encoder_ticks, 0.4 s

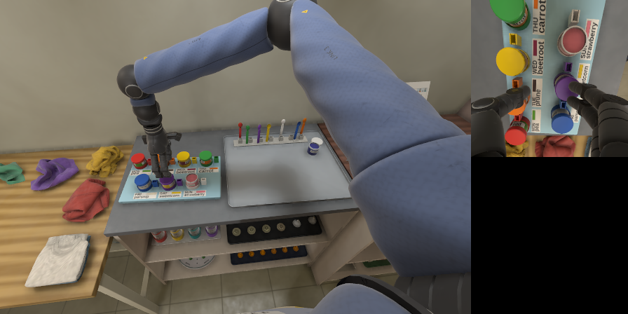R joints 101 9 -112 95 -69 9 7, 737 101 100, -1 1 -100, -98 20 1, 70, tips 0 -47 176, 15 45 178, -15 45 178. Torso joints 764. Base. Head -15 46. Camera 136 -24 720, 67 -18 -72, -26 -97 0
3196,2152,779,3125,1260,2153,2127,70,0,-47,176,15,45,178,-15,45,178,764,0,0,2048,1875,2571

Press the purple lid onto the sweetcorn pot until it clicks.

3184,2147,764,3111,1275,2142,2119,71,0,-48,176,15,45,178,-15,46,178,764,0,0,2048,1875,2571
